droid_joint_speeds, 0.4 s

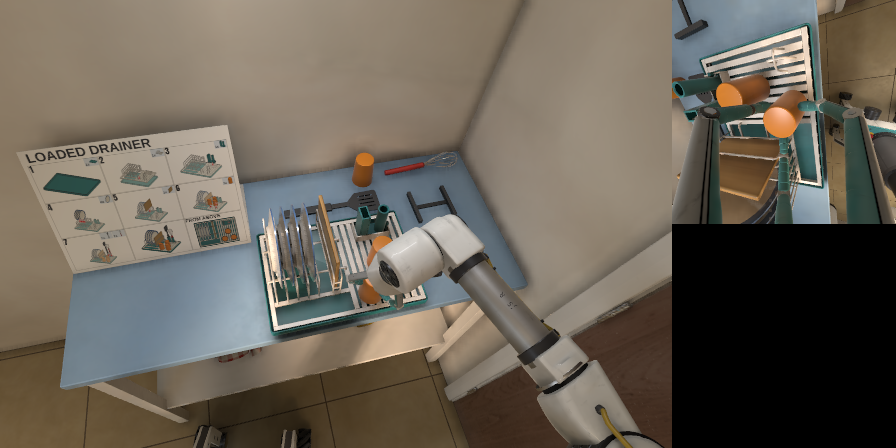R joints 128 84 -120 120 -94 75 62, 471 -341 88, 31 5 -95, -86 43 -26, 48, tips 0 -30 199, 26 15 199, -27 15 199. Torso joints 305. Base. Camera 100 -231 899, 54 -2 -84, 4 -100 5

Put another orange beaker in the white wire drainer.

[0.00, 0.00, 0.00, 0.00, 0.00, 0.00, 0.00, 0.73, 0.000, -0.026, 0.005, 0.036, 0.021, 0.011, -0.036, 0.023, 0.011, 0.000, 0.000, 0.000, 0.000]
